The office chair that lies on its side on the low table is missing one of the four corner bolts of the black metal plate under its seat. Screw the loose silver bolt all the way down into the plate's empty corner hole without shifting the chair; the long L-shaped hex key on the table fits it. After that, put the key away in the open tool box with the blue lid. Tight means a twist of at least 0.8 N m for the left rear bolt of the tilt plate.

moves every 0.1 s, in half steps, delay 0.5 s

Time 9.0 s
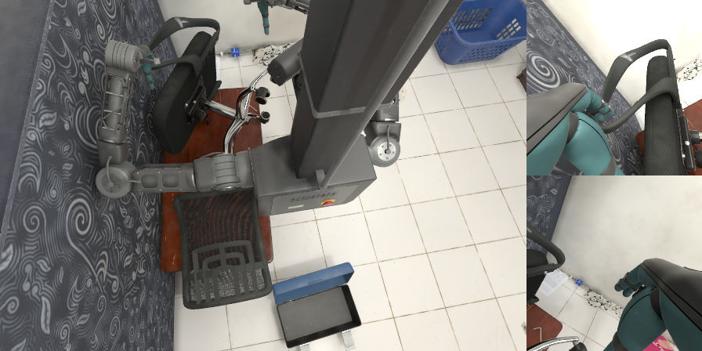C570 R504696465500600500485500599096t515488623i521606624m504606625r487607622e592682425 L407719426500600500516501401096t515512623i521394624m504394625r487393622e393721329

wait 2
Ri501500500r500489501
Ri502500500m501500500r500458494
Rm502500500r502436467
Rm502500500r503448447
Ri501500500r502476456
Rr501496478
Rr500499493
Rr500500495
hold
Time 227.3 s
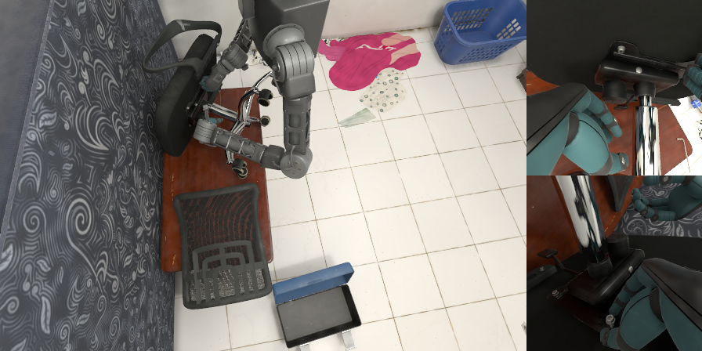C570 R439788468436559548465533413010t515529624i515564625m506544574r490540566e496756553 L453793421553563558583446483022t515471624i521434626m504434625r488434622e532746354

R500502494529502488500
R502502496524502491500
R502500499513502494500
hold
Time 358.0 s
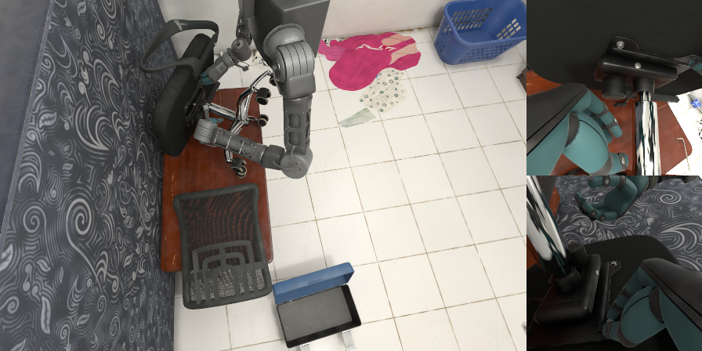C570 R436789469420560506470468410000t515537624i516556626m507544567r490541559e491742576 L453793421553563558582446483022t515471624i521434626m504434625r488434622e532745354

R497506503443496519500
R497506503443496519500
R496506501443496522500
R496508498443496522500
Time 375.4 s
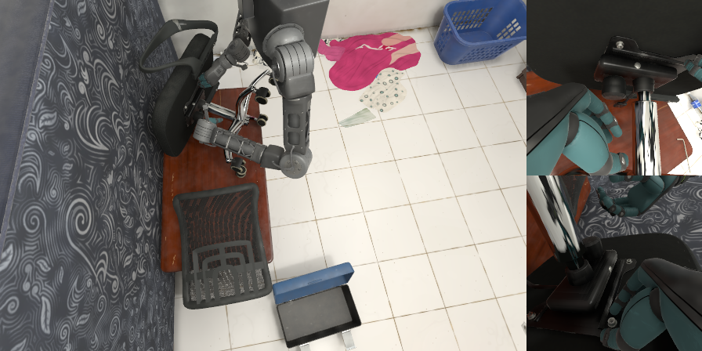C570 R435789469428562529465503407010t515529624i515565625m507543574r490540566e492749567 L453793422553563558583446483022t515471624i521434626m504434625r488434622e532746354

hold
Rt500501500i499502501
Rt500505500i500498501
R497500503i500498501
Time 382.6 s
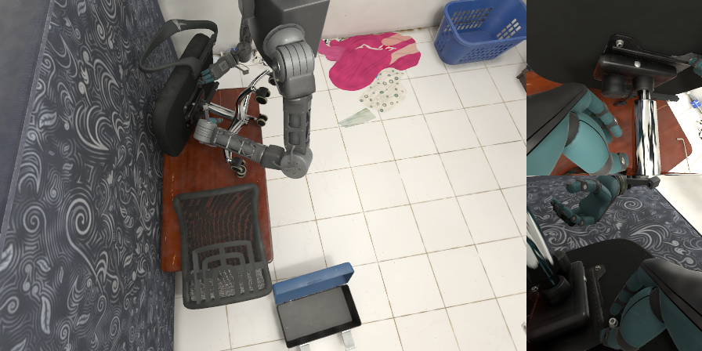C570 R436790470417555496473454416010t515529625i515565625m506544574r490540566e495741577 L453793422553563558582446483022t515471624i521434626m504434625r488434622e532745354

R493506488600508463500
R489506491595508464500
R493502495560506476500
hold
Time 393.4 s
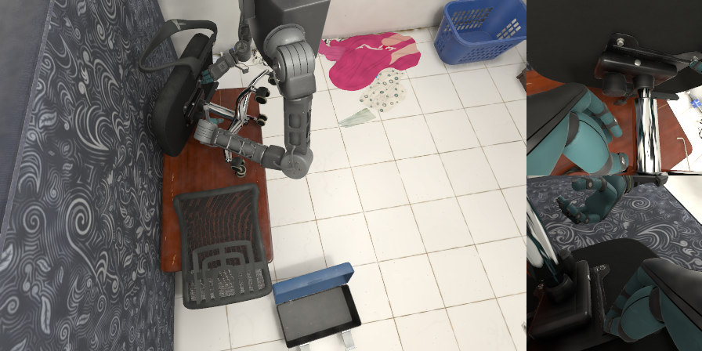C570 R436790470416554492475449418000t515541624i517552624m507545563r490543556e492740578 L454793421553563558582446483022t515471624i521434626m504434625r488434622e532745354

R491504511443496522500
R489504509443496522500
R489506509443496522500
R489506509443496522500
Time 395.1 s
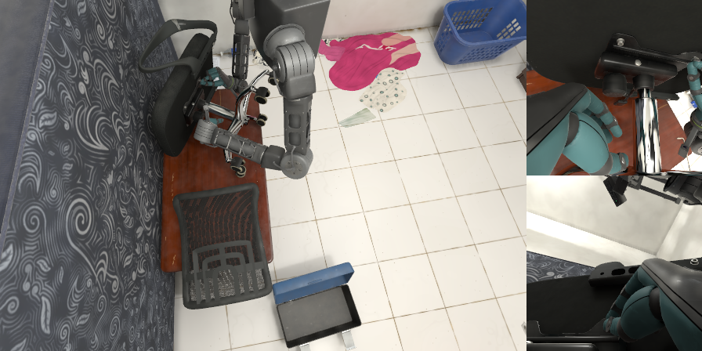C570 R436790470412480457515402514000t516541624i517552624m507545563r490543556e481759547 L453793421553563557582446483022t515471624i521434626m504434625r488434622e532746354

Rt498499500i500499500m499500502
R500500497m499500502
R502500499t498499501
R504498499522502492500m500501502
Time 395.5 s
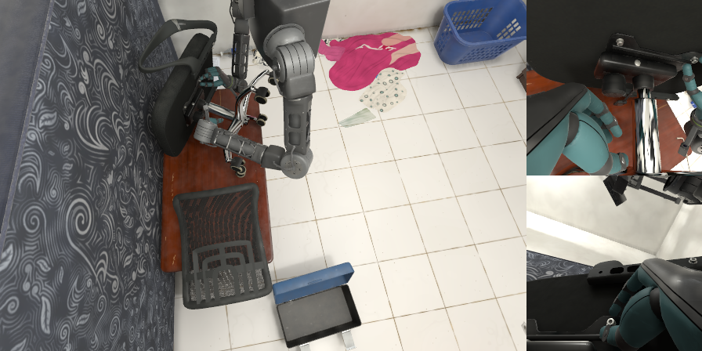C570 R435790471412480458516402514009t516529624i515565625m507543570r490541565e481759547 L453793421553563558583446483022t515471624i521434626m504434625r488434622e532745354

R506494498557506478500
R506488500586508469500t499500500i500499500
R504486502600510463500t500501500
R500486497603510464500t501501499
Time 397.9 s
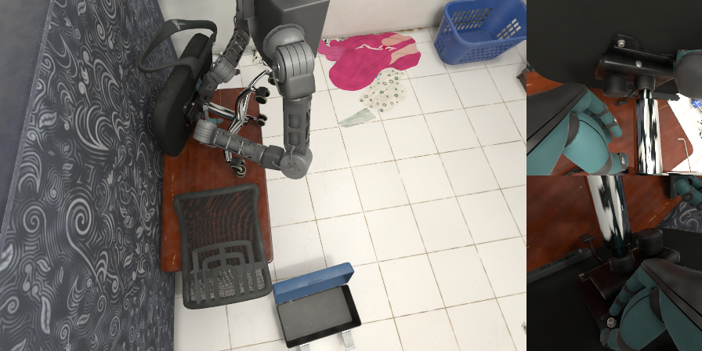C570 R434788469446543572469569435010t515528624i515564625m506543574r490540566e487762534 L453793421553563557583446483022t515471624i521434626m504434625r488434622e532745355

R555500538511468501500
R548504548514466501500
R541510555516464500500
R539514559516464500500
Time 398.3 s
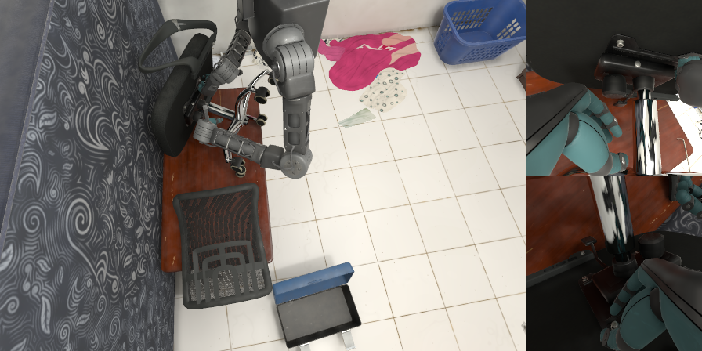C570 R438789468445543572470570435010t515528624i515565625m506543574r490540566e488762534 L453793421553563558583446483022t515471624i521434626m504434625r488434622e532745355

R537520560517466499500
R534524560517466499500
R529528557517466499500
R525530555519466497500
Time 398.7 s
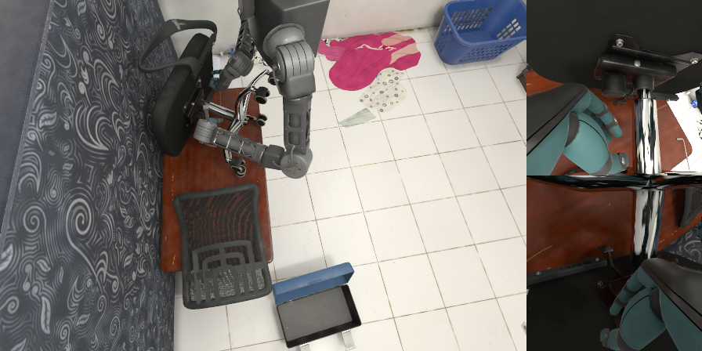C570 R448789475430537561483575436010t515528624i515565625m506543574r490540566e490759546 L453793421553563558583446483022t515471624i521434626m504434625r488434622e532745355

R522534552519466497500
R520534546516468497500
R514524530510478499500
hold
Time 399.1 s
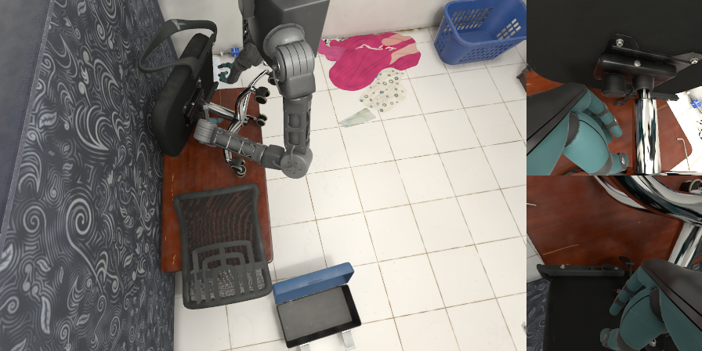C570 R455793487417532546500582443010t515528624i515565625m506543574r490540566e489752563 L453793421553563558583446483022t515471624i521434626m504434625r488434622e532745355

hold
hold
hold
hold
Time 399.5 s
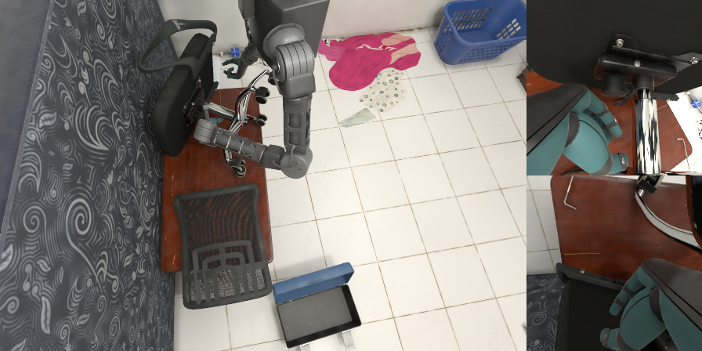C570 R459799496409528529513588454010t515528624i515565625m506543574r490540566e485744575 L453793421553563558583446483022t515471624i521434626m504434625r488434622e532745355

Rt500496501i499506501
Rt500484503i499519502
Rt500472502i499529501
Rt500468499i500530498
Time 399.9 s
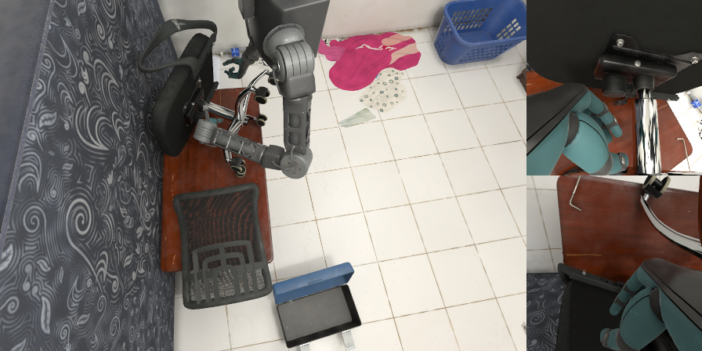C570 R459800496408528528513588455010t515528624i515565625m506543574r490540566e484742576 L453793421553563558583446483022t515471624i521434626m504434625r488434622e532745355

Rt500474496i501523496
hold
hold
hold
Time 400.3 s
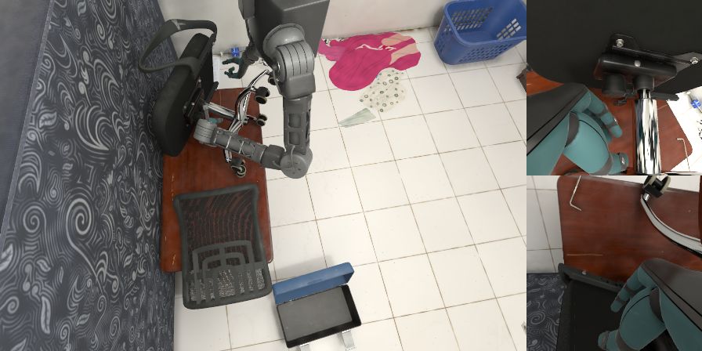C570 R459800496408528528513588455034t515514627i514583628m506544574r490540566e484742576 L453793421553563558583446483022t515471624i521434626m504434625r488434622e532745355

hold
R509516514504486499500t500514502i500486502
R516534528512472498500t500517499i500482498
R521544537514464498500t500516496i500484496
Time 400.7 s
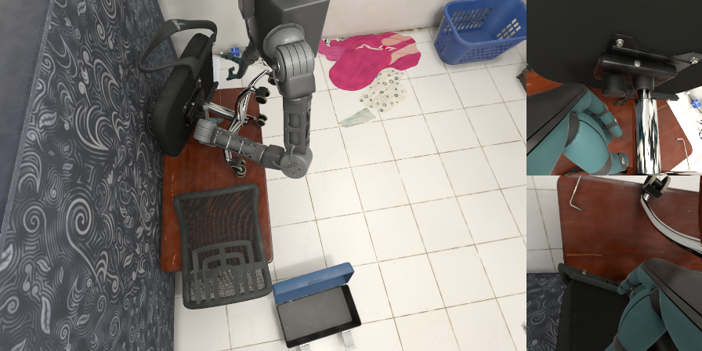C570 R459800497408528528513588455069t515490623i515605624m506544574r490540566e484742576 L453793421553563558583446483022t515471624i521434626m504434625r488434622e532745355

R523546533513462500500t500511490i500488486
R523548528513462500500t501511484i501489485
R525548526513464500500t501511487i501490488
R526550525513464500500t501513492i501490495
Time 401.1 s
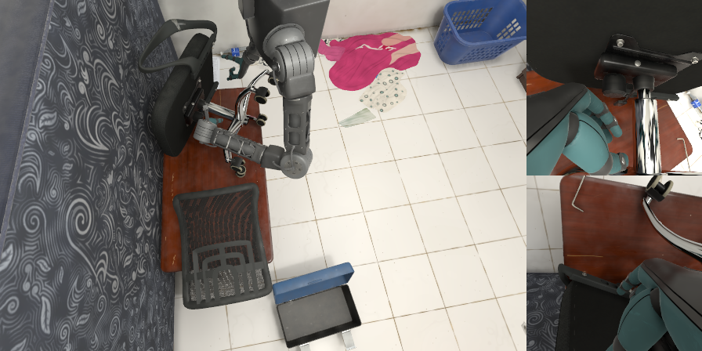C570 R461803499406528520518590460054t515499624i515593625m506544574r490540566e482740579 L453793421553563558583446483022t515471624i521434626m504434625r488434622e532745355

R528552524513462500500t501511497i501491499
R531552521514462498500t501511499i501492500
R535552523513464497500t500501499i500499499m500500499r500500499e488498502
R538554523513464497500i500496500m500500501r499500500
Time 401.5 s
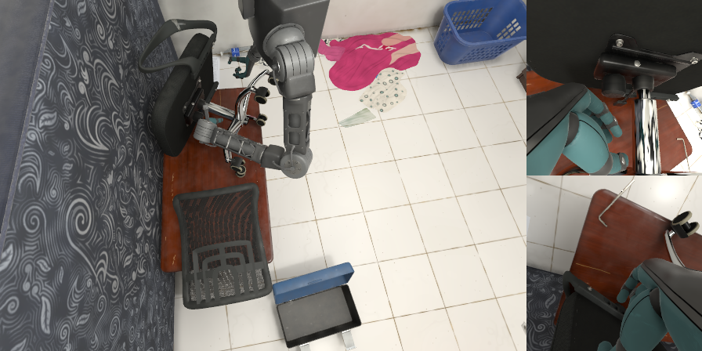C570 R465811503404527501526593473033t516513612i516578610m506544574r490540566e480736582 L453793421553563558583446483022t515471624i521434626m504434625r488434622e532745355

R539554525512464498500t500501500i500499500m500500501r499500500
R542554522512464498500t500498500i501495500m500500499r500500499
R548556523513462497500t501502500m500500499r501500500
R551558523516462497500t501504500i500498500
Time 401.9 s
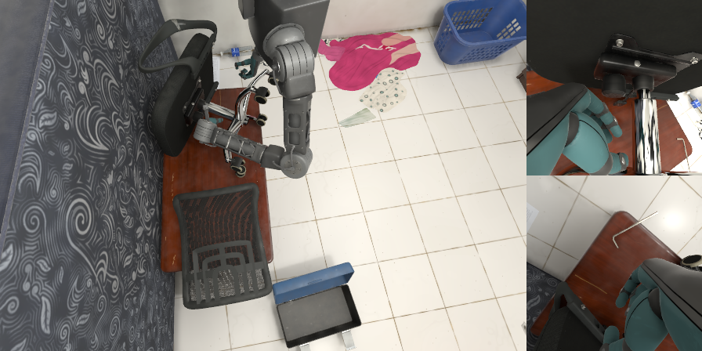C570 R471822507407528478531594489014t517526607i517568608m506544574r490540566e479734584 L453793421553563558583446483022t515471624i521434626m504434625r488434622e532745355

R552558524514464498500t501504500m500500501r500500501
R555558525513464497500t500502500
R557558525515464496500t500501499i500497499m500500499r500500499
R560558525516464497500t500501500i500499500m500500501r500500501
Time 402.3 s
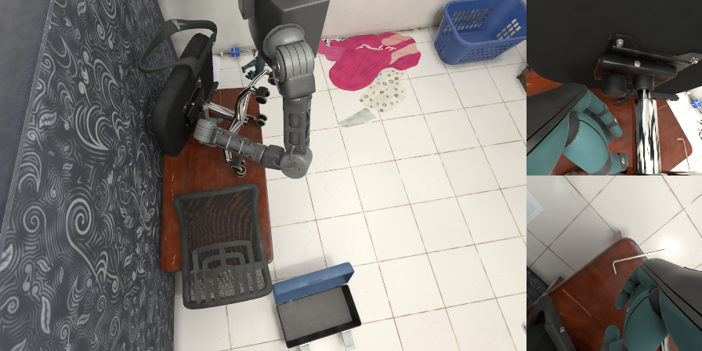C570 R480833511415532458533594506014t517525606i518565608m506543574r490540565e478735583 L453793421553563558583446483022t515471624i521434626m504434625r488434622e532745354

R560558522514464498500t500502499i500498499m500501500r500500499
R561558517514464501500t500501500i500501500m500500501r500500501
R556558511514466501500
R540556495513470503500t500500501
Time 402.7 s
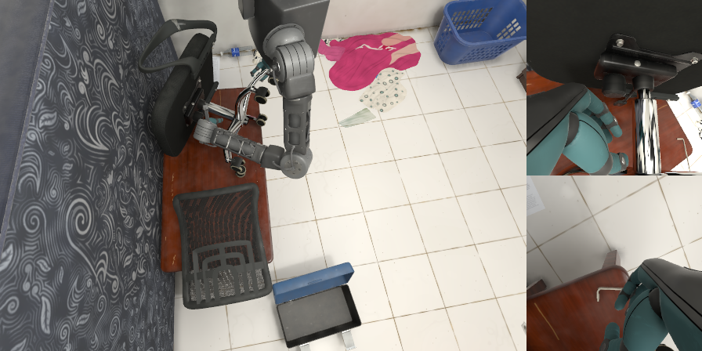C570 R491845516429539441531592524010t517528606i518564608m506543574r490540566e480738581 L453793421553563558583446483022t515471624i521434626m504434625r488434622e532745354

R519552479510478502500
R497540469506488500500
R487528469
R484518474
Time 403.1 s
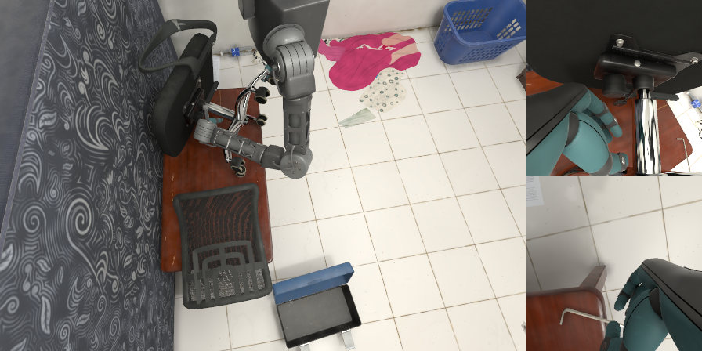C570 R504858520446545429522589540008t517530606i518563607m506544574r490540566e483743576 L453793421553563558583446483022t515471624i521434626m504434625r488434622e532745354

R487512482
R494506490
hold
hold
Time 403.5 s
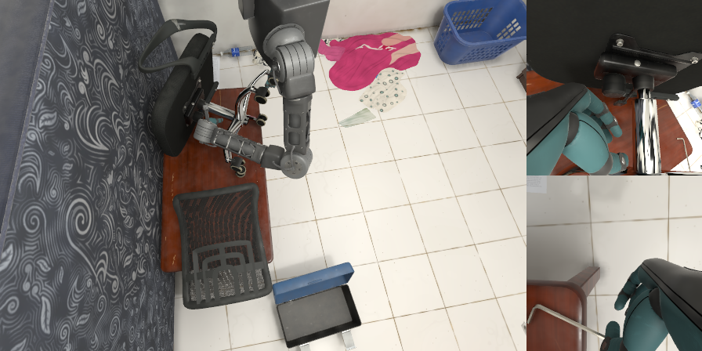C570 R507867515455549425515587547008t517530607i518564607m506543574r490540566e487749568 L453793421553563557583446483022t515471624i521434626m504434625r488434622e532746354

hold
R496502493
R494504484500498500500
R492508478
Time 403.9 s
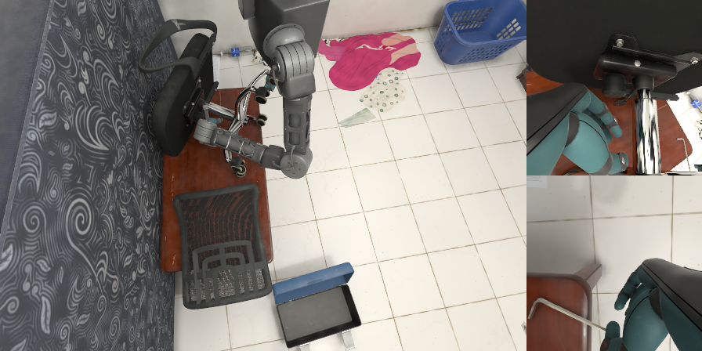C570 R505869512455549425516587547008t517530607i518564607m506543574r490540566e487751565 L453793421553563558583446483022t515471624i521434626m504434625r488434622e532746354

R492508478
R492508481
R493508485
R494508490e493506488
R495506494
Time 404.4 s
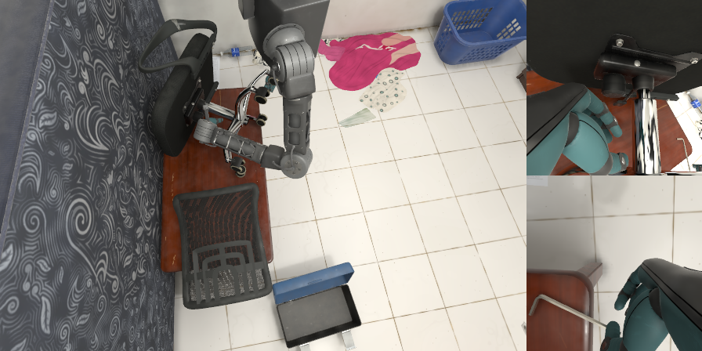C570 R504870510455549425515587547008t517530607i518564607m506543574r490540566e487751564 L453793421553563558583446483022t515471624i521434626m504434625r488434622e532746355

R496502495
hold
hold
hold
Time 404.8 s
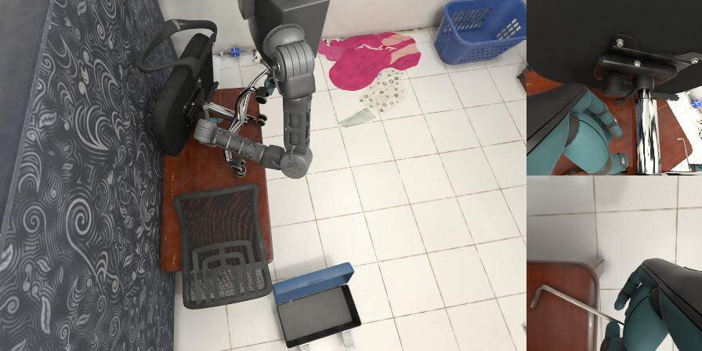C570 R503872506455549425515587548008t517530607i518564607m506543574r490540566e487753562 L453793421553563558583446483022t515471624i521434626m504434625r488434622e532745354

Rt500505500i500496501
hold
Ri500495500
Ri501494500
Rt500501500i501494500
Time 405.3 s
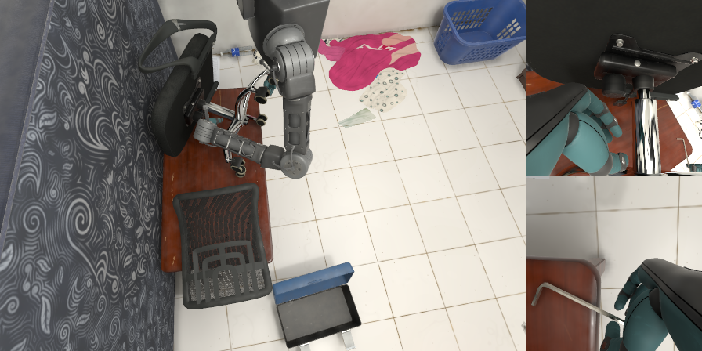C570 R502872506455549425515587548008t517530607i518564607m506543574r490540566e486753561 L453793421553563558583446483022t515471624i521434626m504434625r488434622e532746354

Rt500501500i501495500
Rt500502500i500495500
Rt500503500
Rt500499499i500499499
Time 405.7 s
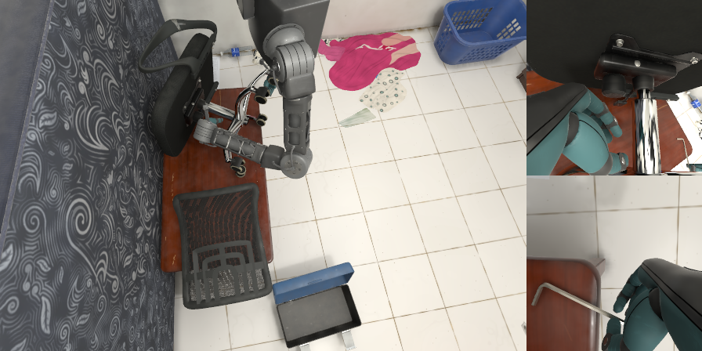C570 R502872506455549425515587547001t517535607i518559608m506543574r490540566e486753561 L453793421553563558583446483022t515471624i521434626m504434625r488434622e532746354

Rt501502498i501497497m500500498r500500498
Rt501502497m500500497r500500497
Rt501504498i501496498m500500497
Rt500503499m500500497r500500497
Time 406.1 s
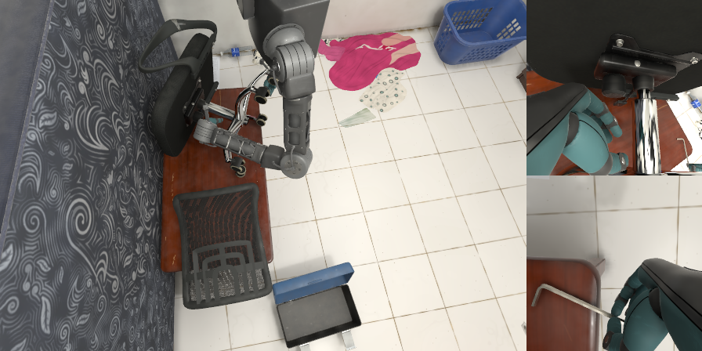C570 R502872506455549425515587548000t517536607i519553609m506543574r490540566e486753561 L453793421553563558583446483022t515471624i521434626m504434625r488434622e532746354

Rm500500497r500500497
Rt500503499m500500497
Rt500504499m500500497r500500497
Rm500500497
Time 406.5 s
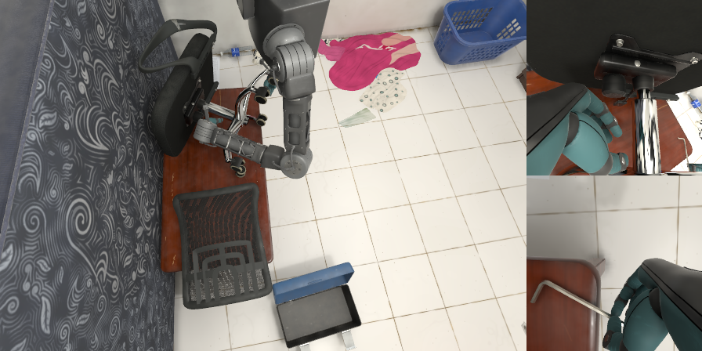C570 R502872506455549425515587548000t518537605i519552607m506543572r490540564e486753561 L453793421553563558583446483022t515471624i521434626m504434625r488434622e532746354

hold
Ri500496498m500501498r500501498
hold
hold
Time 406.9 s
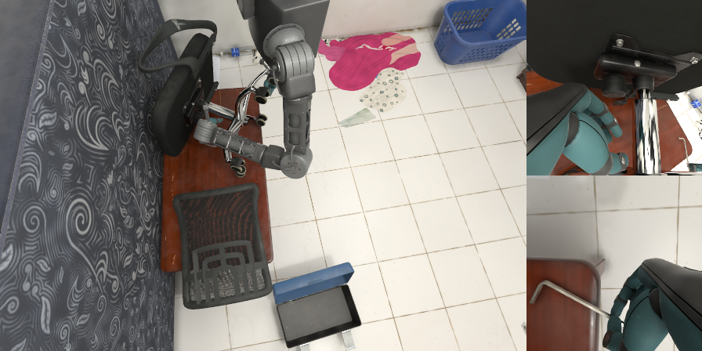C570 R502872506455549425515587548000t518537606i520552607m506543568r490540561e486753561 L453793421553563558583446483022t515471624i521434626m504434625r488434622e532746354

R500492500
R500486500
R500480500
R500480500
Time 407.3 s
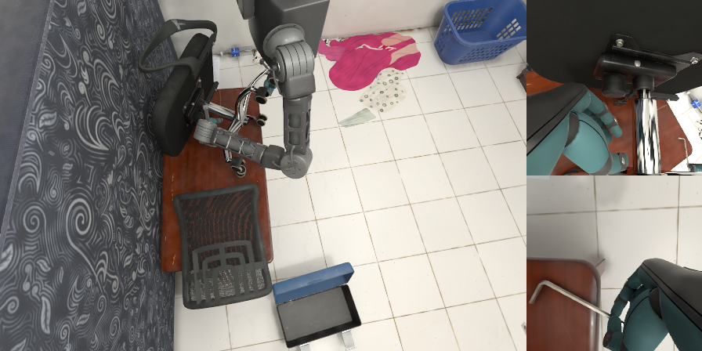C570 R502872506455549425515587548000t518537606i519552608m506544566r490541558e486753561 L453793421553563558583446483022t515471624i521434626m504434625r488434622e532746354

R498480501m500500499r500501499
R500480500
R500480500
R500482500
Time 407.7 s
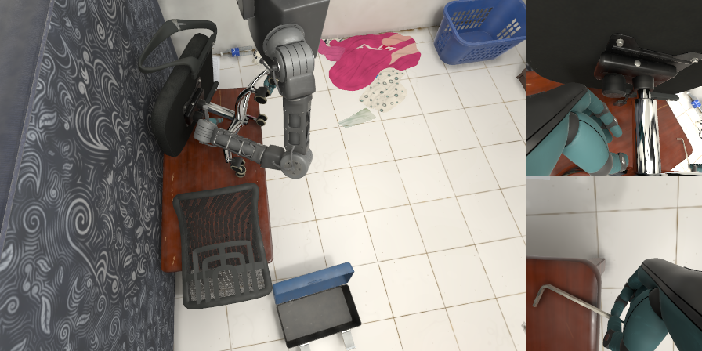C570 R502870506455549425515587548000t518537606i519552608m507544565r490541558e485753562 L453793421553563558583446483022t515471624i521434626m504434625r488434622e532746354

R500488500
hold
hold
hold
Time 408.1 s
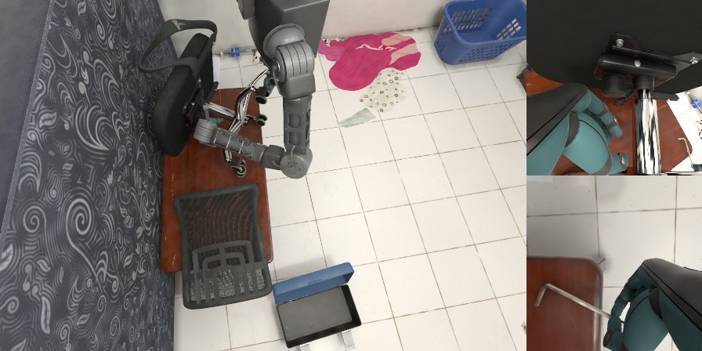C570 R502866506455549425515587548000t518537606i519552608m507544564r490542557e484751565 L453793421553563558583446483022t515471624i521434626m504434625r488434622e532746354

R500488500t501507496i502492495m500500501r500500501
R500474500t502513492i503487491
R498466501t502517489i504484488
R500466500m500501499r500500499
R500468500t502517489m500501498
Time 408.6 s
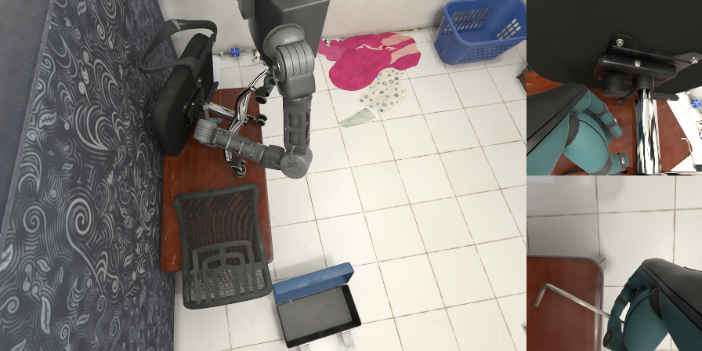C570 R502864506455549425515587548000t518537606i519552608m507544564r490542557e483750567 L453793421553563558583446483022t515471624i521434626m504434625r488434622e532746354

R500474500i504484488r500501498
R499484498
hold
hold
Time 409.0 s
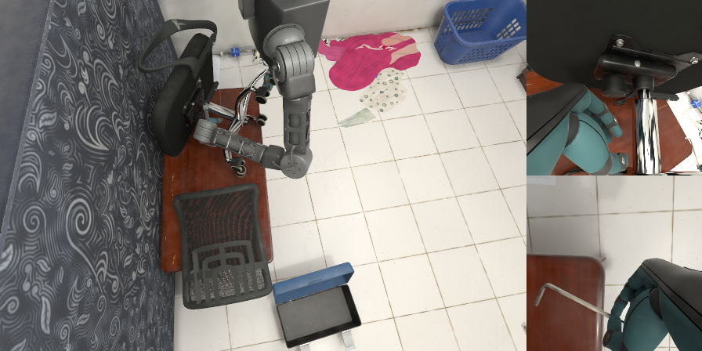C570 R502859506455549425515587548000t518538606i519551608m507544565r490542558e482748569 L453793421553563558583446483022t515471624i521434626m504434625r488434622e532746354

hold
L500498500
R500490500e499490498 L500490500e500488500
R500474500e499474498 L500474500e500474500
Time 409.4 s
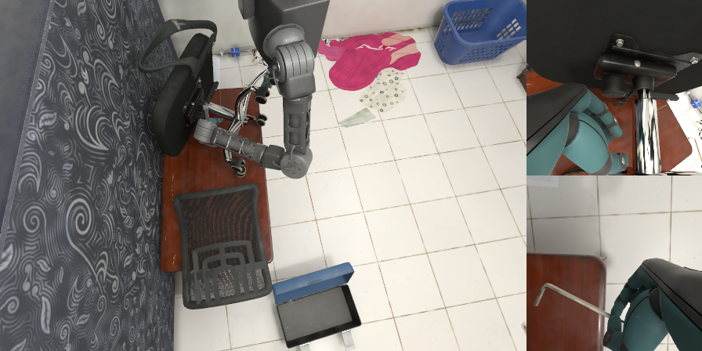C570 R502855506455549425516587548000t518538606i519551608m507545563r490543556e481746572 L453793421553563558583446483022t515471624i521434626m504434625r488434622e532746354

R500462500e499462498 L500464500e500462500
R500464500e499464498 L500464500e500462500
R501476502e499476498 L500476500e500474500
Re500490500
R500500500 L500500500
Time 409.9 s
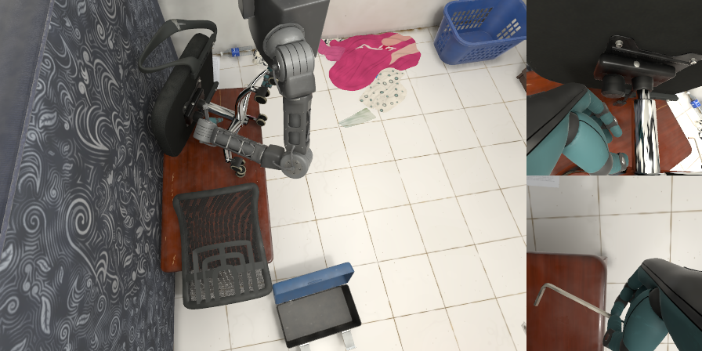C570 R502852506455549425515587547000t518538606i519551608m507545563r490543556e481743572 L453791421553563558583446483022t515471624i521434626m504434625r488434622e532743354

hold
hold
R483482511502504499500
R464464522502510496500
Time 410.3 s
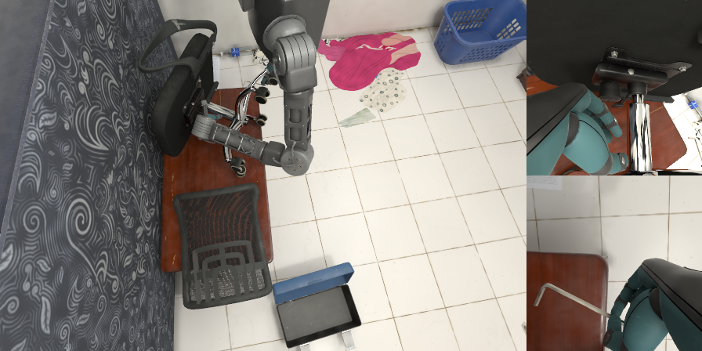C570 R502847506455549425515587548000t518538606i519551608m507545563r490543556e481738572 L453786421553563558583446483022t515471624i521434626m504434625r488434622e532738354

R440446532502522493500
R429436531499530493500
R430434522498536491500
R438438513498538491500
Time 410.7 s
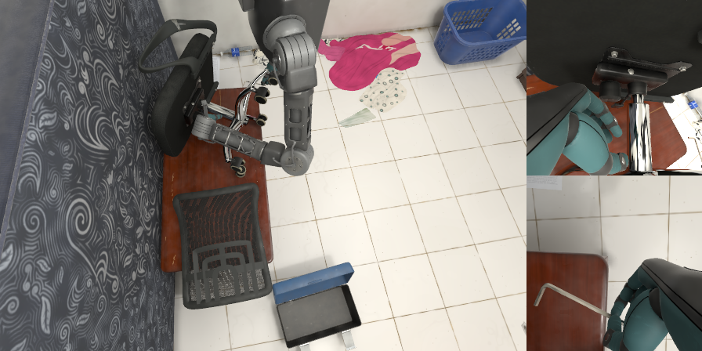C570 R502847506455549425515587547000t518538606i519551608m507545563r490543556e481738572 L453786421553563558583446483022t515471624i521434626m504434625r488434622e532738354

R444442505498540491500
R448446500496538493500
R452450496495538491500
R457454492494538492500
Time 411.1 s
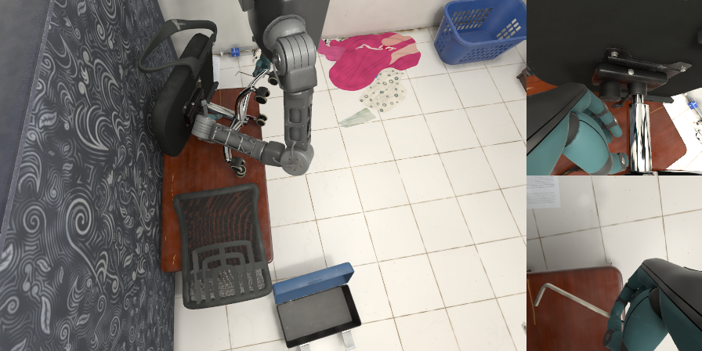C570 R490836512446552434527585545000t518538606i519551608m507545563r490543556e475730581 L453786421553563558583446483022t515471624i521434626m504434625r488434622e532738354

R460456487494540492500
R462458482494540492500
R465460477494538492500
R468462474492538494500
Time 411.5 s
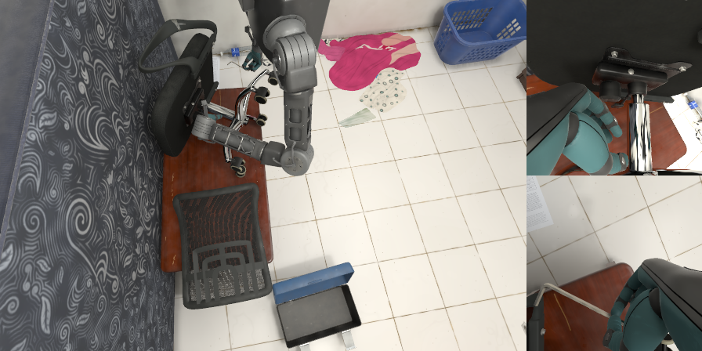C570 R478824514434555449543584533000t518538606i519551608m507545563r490543556e470721587 L453786421553563558583446483022t515471624i521434626m504434625r488434622e532738354

R471464472491538492500
R474464469489538491500
R475464464488538492500
R477464460489538493500
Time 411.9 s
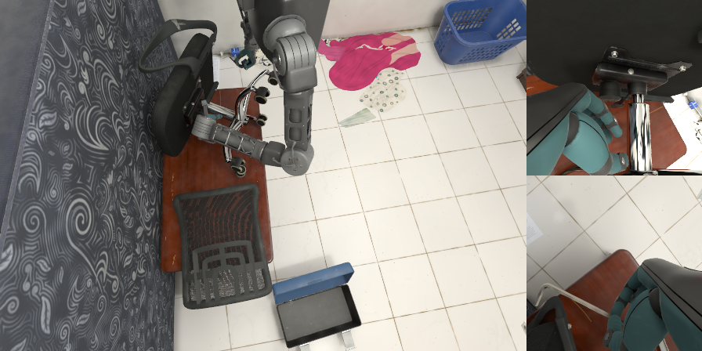C570 R469815511424558469557581513000t518538606i519551608m507545563r490543556e467717589 L453786421553563558583446483022t515471624i521434626m504434625r488434622e532738354

R479466453486536493500
R479466447486536493500
R477464438483536496500
R473464431482534497500
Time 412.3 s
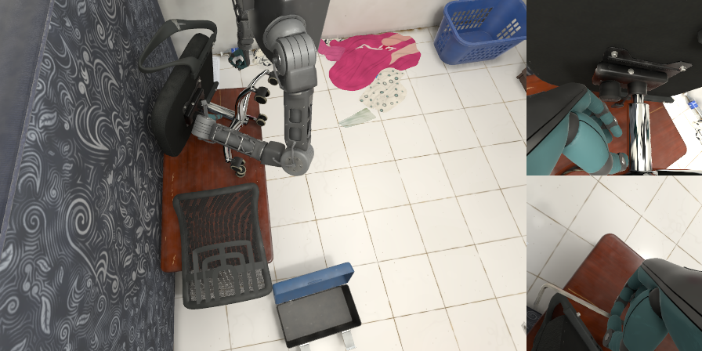C570 R463807506422560485562578491000t518538606i519551608m507545563r490543556e466718588 L453786421553563558583446483022t515471624i521434626m504434625r488434622e532738354

R472464417479532500500
R470462408480528504500e502558441
R472460401482520510500t501517490i504483487
R471462407485510513500
